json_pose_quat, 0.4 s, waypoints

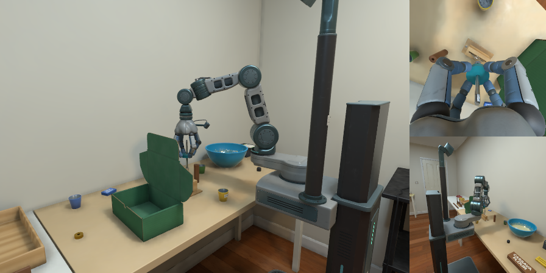R 487 248 205, 0 0 -100, 25 97 0, 42, tips 0 -30 156, 30 0 156, 0 31 156, -31 0 156. Base. Camera -332 977 504, 68 -71 -20, -72 -69 0
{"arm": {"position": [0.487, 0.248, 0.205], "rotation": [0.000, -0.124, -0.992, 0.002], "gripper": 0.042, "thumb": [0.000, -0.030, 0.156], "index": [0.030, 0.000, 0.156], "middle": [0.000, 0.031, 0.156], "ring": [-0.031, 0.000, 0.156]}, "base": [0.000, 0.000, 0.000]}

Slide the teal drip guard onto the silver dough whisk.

{"arm": {"position": [0.487, 0.248, 0.176], "gripper": 0.027, "thumb": [0.000, -0.024, 0.154], "index": [0.021, 0.000, 0.153], "middle": [0.000, 0.022, 0.153], "ring": [-0.021, 0.000, 0.153]}}
